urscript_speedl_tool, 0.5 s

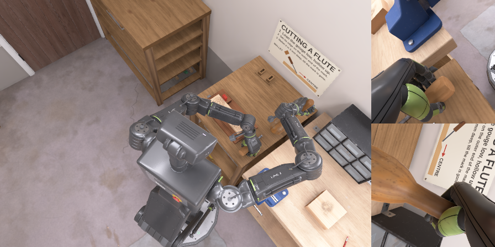R 585 1216 611, 81 54 -22, 17 14 98, 0, tips 13 47 120, 20 42 122, 4 47 124, -12 47 122, -27 47 108. L 295 1385 477, -11 98 15, -56 -19 81, 32, tips 16 -21 124, 21 -69 126, 4 -68 125, -12 -63 121, -27 -64 109. Base. Camera 2278, -2 91 42, 100 2 0

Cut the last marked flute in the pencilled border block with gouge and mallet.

speedl(in_tool([-0.003, 0.007, 0.001, 0.00, 0.00, 0.00]), a=5) # right
rq_move(255) # right
set_thumb([0.000, 0.000, 0.000]) # right
set_index([0.000, 0.000, 0.000]) # right
set_middle([0.000, 0.000, 0.000]) # right
set_ring([0.000, 0.000, 0.000]) # right
set_little([0.000, 0.000, 0.000]) # right
speedl(in_tool([-0.001, 0.003, 0.002, 0.00, 0.00, 0.00]), a=5) # left
rq_move(209) # left
set_thumb([-0.003, 0.000, 0.000]) # left
set_index([0.000, 0.000, 0.000]) # left
set_middle([0.000, 0.000, 0.000]) # left
set_ring([0.000, 0.000, 0.000]) # left
set_little([0.000, 0.000, 0.000]) # left
set_base([0.000, 0.000, 0.000])
